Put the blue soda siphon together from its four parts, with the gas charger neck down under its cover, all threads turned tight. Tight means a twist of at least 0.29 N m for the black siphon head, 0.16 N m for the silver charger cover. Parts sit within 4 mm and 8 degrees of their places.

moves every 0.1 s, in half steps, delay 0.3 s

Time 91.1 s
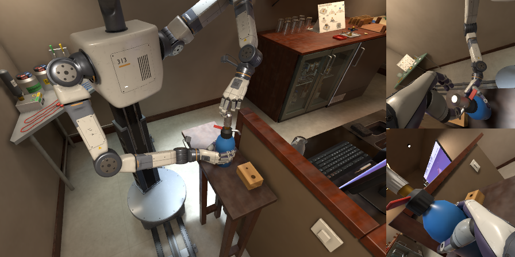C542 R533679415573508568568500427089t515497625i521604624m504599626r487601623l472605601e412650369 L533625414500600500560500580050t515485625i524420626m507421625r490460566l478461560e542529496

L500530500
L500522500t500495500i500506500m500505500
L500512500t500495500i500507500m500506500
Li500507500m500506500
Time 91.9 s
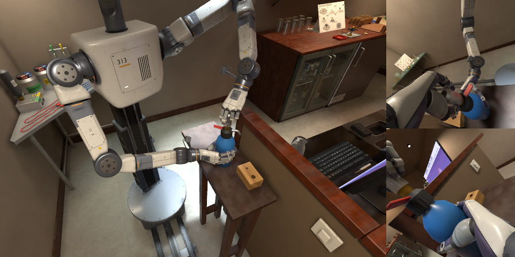C542 R533679415573508568568500427089t515497625i521604624m504599626r487601623l472605601e412650369 L533636413500600500560500580032t515478625i524432626m507430626r490460566l478461560e546536493

Lt500495499i499506499m499502499
Lt500488497i499510497m499504497r500499498l501499498
Lt501483496i499510497m499506497r500500497
L500502502500510500500m500506498l501499497
L500500502500528500500r500500497
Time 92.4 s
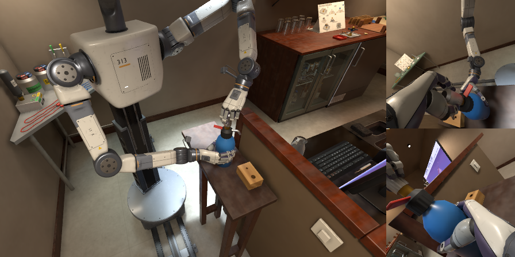C542 R533679415573508568568500427089t515497625i521604624m504599626r487601623l472605601e412650369 L533636413500600500560500580026t515477625i524435626m506435625r490460566l479461559e546536493

L500500500500554500500i498509498r500500497l500500498
L500500500500578498500t502484496r500500497l500500498
L500502500500596498500i498510497r500500497l500500498
L502502500500608500500t501483496m500507497l500499498
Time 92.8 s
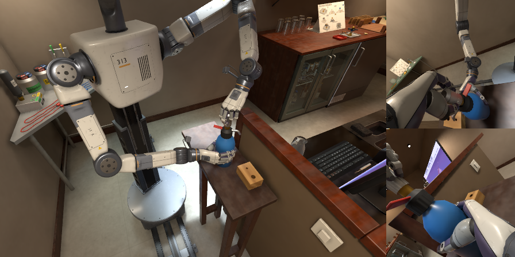C542 R533679415573508568568500427089t515497625i521604624m504599626r487601623l472605601e412650369 L533636414500600500574500567025t515475624i525436626m506435625r491460562l479460556e548538492

L502502500502608500500t501481495i498511496m500508497r499499497l500499498
L502500500502604500500t501480495i498512497l500499498
L500500500502586500500t500490498i499506499m500504499r500500499l500500499e498506430
L500502500500564500500t500501500i500500501m500500501r501501502l500501501
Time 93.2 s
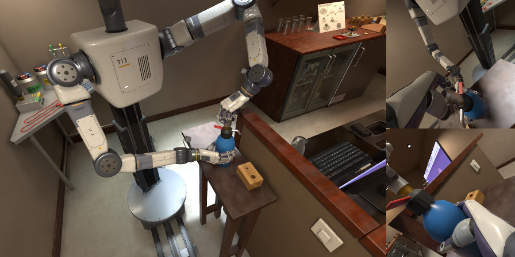C542 R533679415573508568568500427089t515497626i521604624m504599626r487601623l472605601e412650369 L533636414500600499599500512025t516475624i524436626m506435625r491460559l479459554e551542482

Lt500502500i500498500m500498500
L500502500500490498500t500504500i500496500m500496500r500500501
L502502500500450498500t499510500i500487499m500488500r500500502l500500502
L502500500500420500500i500486499m500489500l500500503
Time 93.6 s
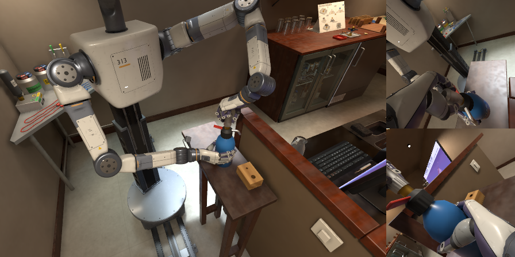C542 R533679415573508568568500427089t515497625i521604624m504599626r487601623l472605601e412650369 L533636414500600499591500458028t516477625i525434627m506434626r491460559l478460553e551543466

L500498502500402502500t499504500i499492499m500493500l500500503
L500498502500392500500t500499500i499499500r499500502l500500502
L500500500498388500500i499502500l500500502e488488593
L500500498498388500500r500500502
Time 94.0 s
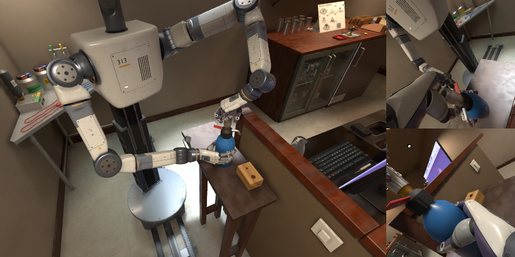C542 R533679415573508568568500427089t515497625i521604624m504599626r487601623l472605601e412650369 L533636414501600500600499496048t515486625i525421626m506423626r491460561l478460556e551543473

L498500498498388502500r500500502
L498498498498388500500r500500502l501500501
L498498498500392500500t500495500i500505500m500506500r500499503l501501502
L500498498500396500500
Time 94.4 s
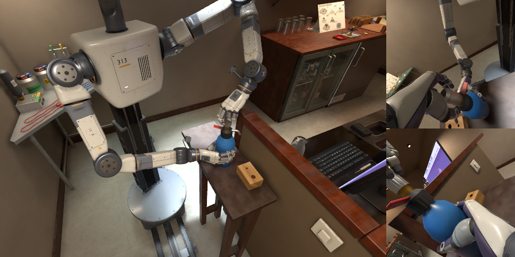C542 R533679415573508568568500427089t515497625i521604624m504599626r487601623l472605601e412650369 L533636414500600500574500567046t515484625i524422626m506422626r490460563l478460558e549540490

L502500500500410500500t500495500i500506500m500506500
L504500502500432498500t500496500i500506500m500506500
L504500502500458498500t500496500i500506500m500506500
Lt500495500i500506500m500506500
